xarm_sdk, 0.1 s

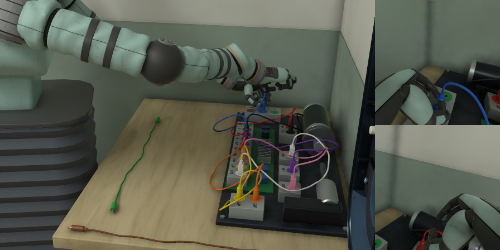R 670 0 998, 33 52 -79, 94 -22 25, 12, tips 14 22 90, 14 57 92, 5 36 62. L 666 137 898, 39 -65 -65, -87 -50 -1, 3, tips 16 -27 91, 16 -47 91, 6 -37 53. Base. Camera 271 -1317 1484, 10 91 -40, 99 -11 1
right.set_servo_cartesian([669.5, 0.1, 998.5, 162.1, -34.3, 87.1])
right.set_gripper_position(122)
right.move_thumb(13.8, 22.3, 90.1)
right.move_index(14.2, 56.6, 92.1)
right.move_middle(5.2, 36.4, 62.2)
left.set_servo_cartesian([665.9, 137.0, 897.8, -178.8, -49.4, -60.9])
left.set_gripper_position(27)
left.move_thumb(15.9, -26.7, 91.5)
left.move_index(15.7, -46.6, 91.4)
left.move_middle(5.6, -37.3, 53.0)
base.move(0.0, 0.0, 0.0)

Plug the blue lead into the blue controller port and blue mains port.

right.set_servo_cartesian([670.0, 0.2, 998.1, 162.2, -34.2, 87.0])
right.set_gripper_position(123)
right.move_thumb(13.9, 22.3, 90.1)
right.move_index(14.0, 56.4, 92.1)
right.move_middle(5.1, 36.7, 62.8)
left.set_servo_cartesian([666.0, 136.8, 893.1, -179.2, -49.5, -60.6])
left.set_gripper_position(0)
left.move_thumb(18.8, -56.6, 67.4)
left.move_index(22.7, -20.5, 67.4)
left.move_middle(5.6, -36.8, 53.3)
base.move(0.1, 0.1, 0.0)
